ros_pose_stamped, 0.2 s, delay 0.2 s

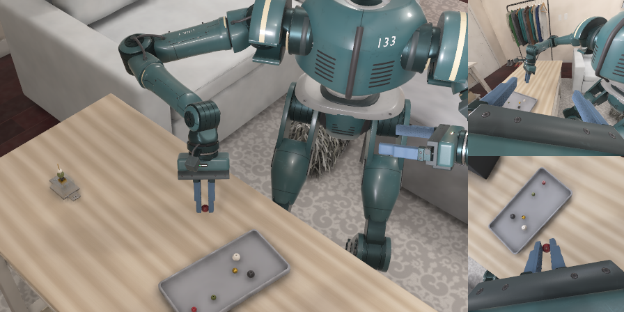R 455 -267 116, 41 11 -91, 26 -97 -1, 16. L 377 102 335, -20 -95 -24, -90 28 -33, 110. Base. Camera 1274 7 1119, -69 -18 -70, -25 97 0
right_pose: {position: {x: 0.4551, y: -0.2672, z: 0.1158}, orientation: {x: -0.968, y: -0.128, z: -0.214, w: 0.031}}
right_gripper: {position: 0.0159}
left_pose: {position: {x: 0.3774, y: 0.1023, z: 0.3348}, orientation: {x: 0.380, y: -0.690, z: 0.465, w: 0.404}}
left_gripper: {position: 0.1100}
base: {forward: 0.0000, left: 0.0000, turn_left: 0.000}

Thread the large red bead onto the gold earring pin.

right_pose: {position: {x: 0.4422, y: -0.3456, z: 0.1311}, orientation: {x: -0.977, y: 0.021, z: -0.213, w: -0.004}}
right_gripper: {position: 0.0131}
base: {forward: 0.0000, left: 0.0002, turn_left: 0.000}
